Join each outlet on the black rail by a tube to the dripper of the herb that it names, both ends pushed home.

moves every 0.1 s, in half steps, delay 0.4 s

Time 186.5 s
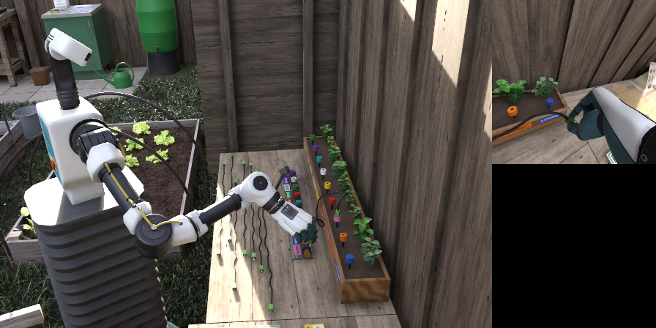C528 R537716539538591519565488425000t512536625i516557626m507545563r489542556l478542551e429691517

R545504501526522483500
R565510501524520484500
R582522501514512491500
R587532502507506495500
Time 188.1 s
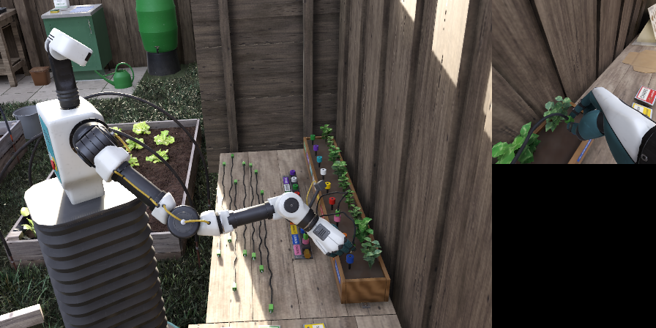C528 R565725539562571532541505409000t513536625i516557626m507545563r490543556l478542551e444701548

hold
hold
hold
hold
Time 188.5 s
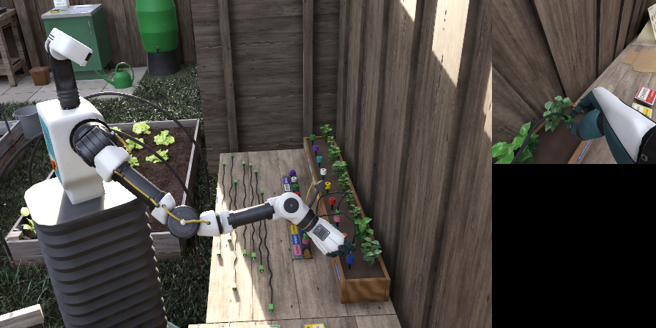C528 R565726539562571532541505409000t513536625i516557626m507545563r490543556l478542551e444702548

hold
hold
R496500499508500502500
R496506499516500503500
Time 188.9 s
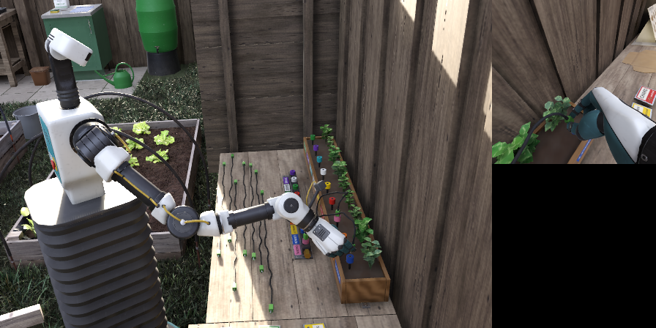C528 R565726539562571532541505409000t513536625i516557626m507545563r490543556l478542551e444702548

R496508499
R498508502
R498508502498500498500
R495508503495498497500
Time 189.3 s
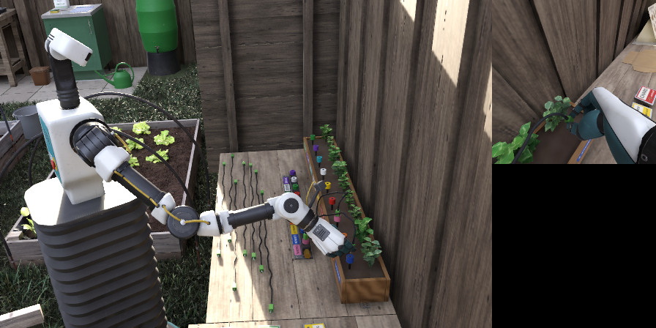C528 R565726539562571535541509409000t513536625i516557626m507545563r490543556l478542551e444701547

R494510501493494494500
R494510499494492491500
R492514498497500483500
R490518498501512478500
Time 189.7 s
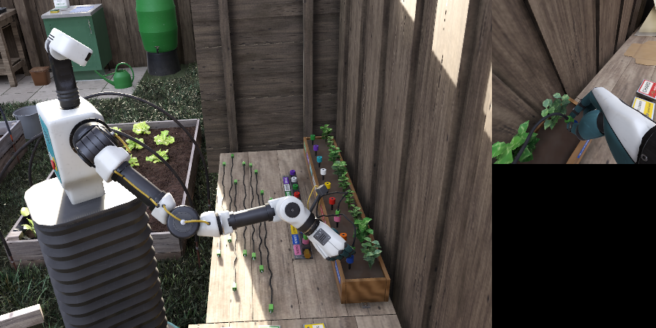C528 R565729539562570537541511410000t513536625i516557626m507545563r490543556l478542551e443702547

R488520500501518474500
R489522502503514476500
R494522501501502484500
R498520500499492494500t500531486i505471486
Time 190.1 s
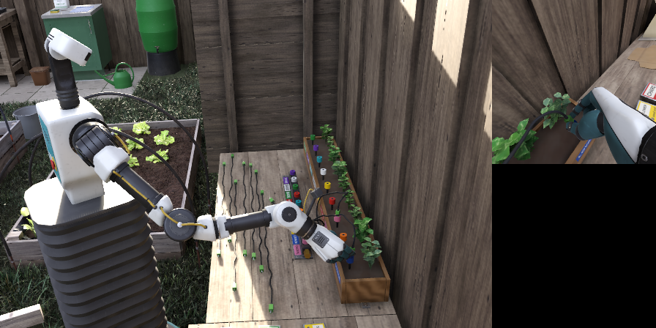C528 R564730539567565535543504410000t515536625i516557626m507545563r490543556l478542551e440705545

R500516500498492500500
hold
Rt497531486
R501514504500500502500
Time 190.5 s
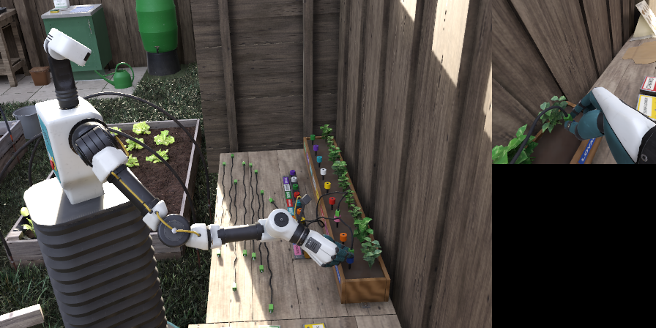C528 R563731538578554532538499408000t519536625i516557626m507545563r490543556l478542551e436708544

hold
hold
hold
Rt496530486i505470485
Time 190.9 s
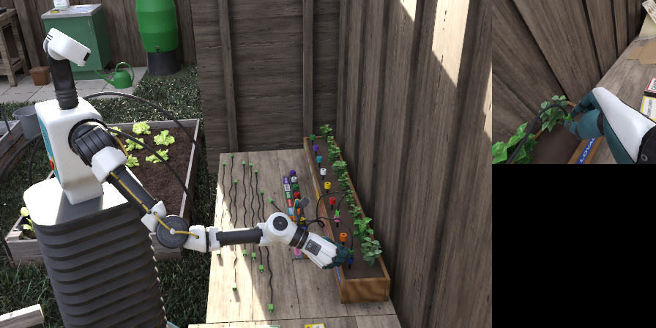C528 R563731538578553534541498409000t519536625i517557626m507545563r490543556l478542551e436708544

hold
hold
hold
R498506502t496526489i504474488
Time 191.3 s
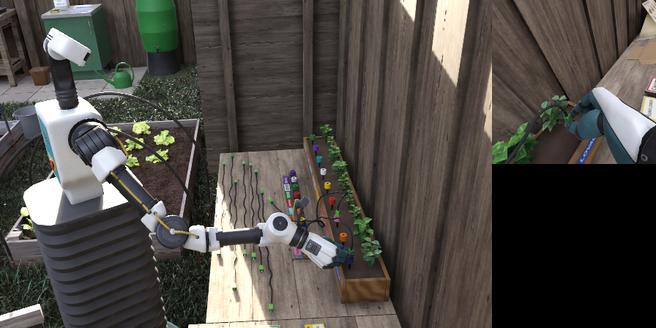C528 R563731538578553534541498409000t519536625i517557626m507545563r490543556l478542551e436708544

R496500499t498511496i502488496
R498498500t501499500i500501500
Rt501498500i499503500
R500492502t501497500i499505500
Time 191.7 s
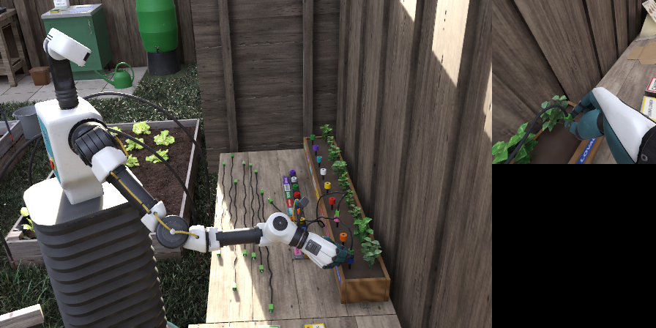C528 R563731538578553534541498409000t518536625i516557626m507545563r490543556l478542551e435708544

R500486502t499495499i499506499m500499504r500498503l501498502
R502474502502500500500t497496499i499504499r500497504l500499503
R504472503t497498499i499501499m500499508r500498506l501498506
R504470503t498501500m500500505r500500504l500500504
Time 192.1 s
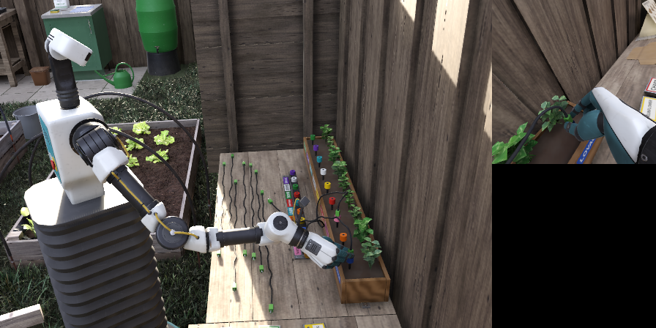C528 R563731538577554534541499409005t519533625i516560626m507545563r490543556l478542551e435708543

R502476502500500498500i500499500m500501504r500500503l500500502
Rm500500502r500500502l500500502
R500492500m499500502r500500502
Rm499500502r500500502
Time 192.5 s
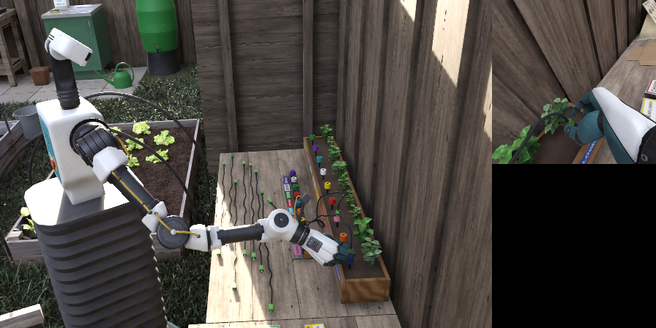C528 R564727538577554534541500409010t516529624i515564625m507544569r490540561l478540556e436707543

R498496502m500500502r500500502l501500501
hold
hold
R496496507t499505500i500496500l500499501
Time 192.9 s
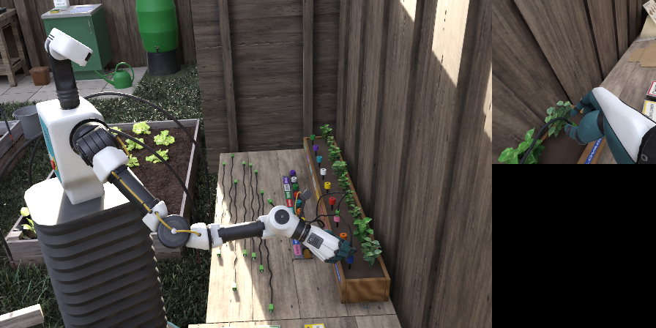C528 R565725538577553535541500409009t515530625i515563625m506544572r490540564l478540558e437706542

R495498513
R495498513t500505500i500496500
Rt500505500i500496500
Rt500505500i500496500
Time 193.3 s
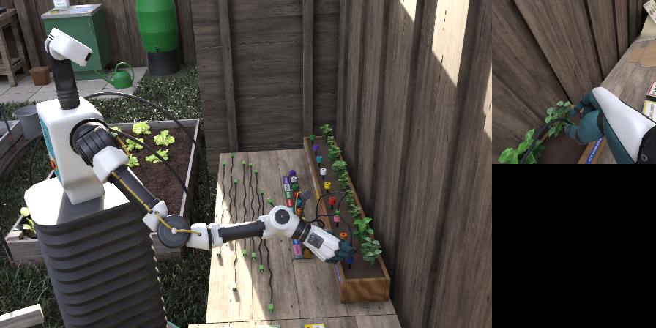C528 R565725538577553535541500409007t515531625i516562625m507544574r490540566l479539559e437706543

Rt500505500i501495500
R498498500t500501500
R496500497t501509497i502491497r500500499l500500499
R495506497t502518494i503484494m500500497r500500497l501500497
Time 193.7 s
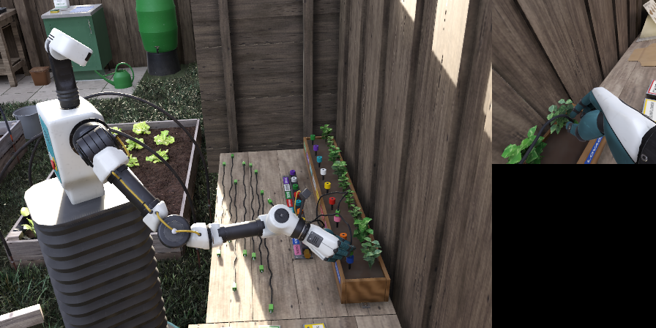C528 R564726540577553534541500409000t515537625i516558625m507544574r490540566l478539560e436707543

R495510495t502524491i504479491
Ri503479491m500500497r500500497l501501497
R496510497m500500497r500500497l501501497
Rm500500497
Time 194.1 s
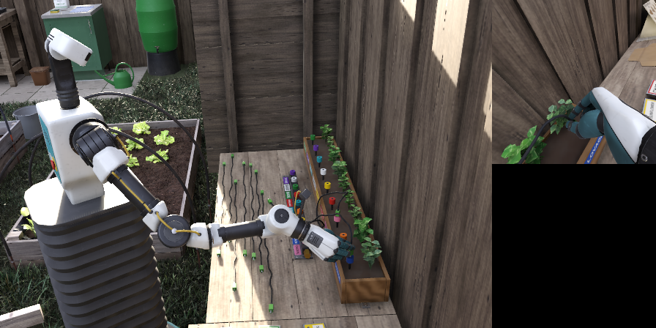C528 R564726539577553535541500409000t516538625i517555626m507544574r490540565l478539559e436707543

Rm500500497r500500497l500500498
Rm500500497l500500498
R498512500m500500497r500501497l500500498
R498518500
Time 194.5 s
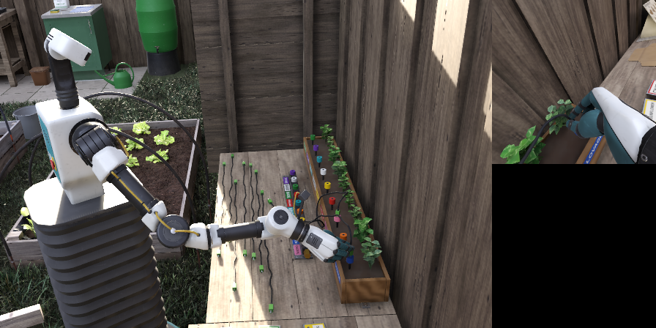C528 R564726539578552535541499409000t516539625i516555626m507544569r490540561l479540555e436707543

R496526497m500500497r500501498l500501499
R496530499
R496534497
R498536498m500501499r500501499l500501499
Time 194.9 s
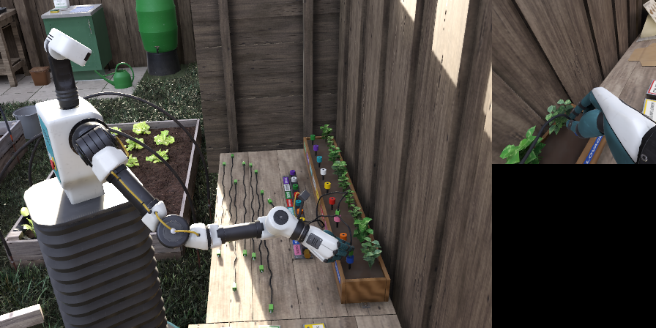C528 R564726539578552535541499409000t516539625i516555626m507544566r490541558l479540553e436707543

R498536498
R500536500501502506500
R500528500
hold
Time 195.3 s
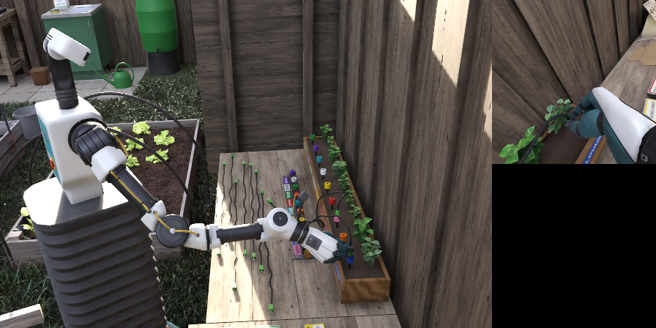C528 R564727539578551535542499409000t516539625i516555626m507544563r490541557l478541552e436707543

hold
hold
R500516500
R500506502
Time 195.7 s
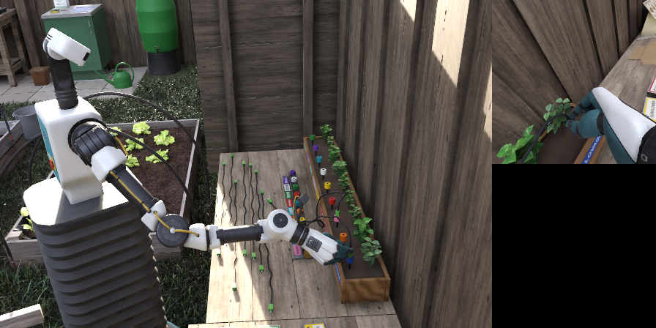C528 R564728539578551535542499409000t516539625i516555626m507545563r490542556l478541551e436707544

R500500502
R500492502
R500486502
R502482502
R502480502
R499482504
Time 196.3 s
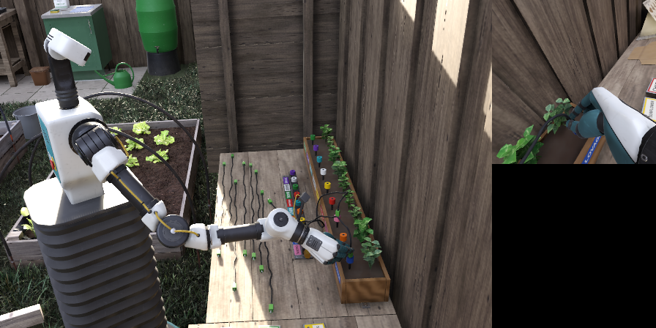C528 R564727539577553535541500409000t516539625i516555626m507545563r490542556l478541551e436707543

Rr499501499
hold
R498486502
hold
